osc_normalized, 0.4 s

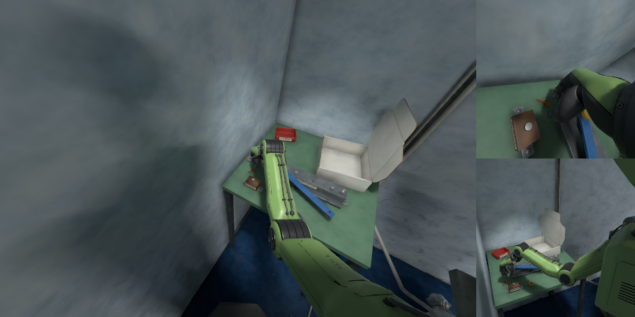R 683 -73 74, 0 0 -100, 98 21 0, 26, tips 15 27 124, 21 68 125, 4 67 125, -12 68 122. Base. Head 1 45. Camera 132 1 676, 70 1 -71, 2 -100 0

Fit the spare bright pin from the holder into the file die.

[-0.271, -0.016, -0.007, -0.003, -0.005, 0.023, 0.45, 0.000, 0.000, 0.000, 0.000, 0.000, 0.000, 0.000, 0.000, 0.000, 0.000, 0.000, 0.000, 0.000, 0.000, 0.000, 0.000, 0.000]
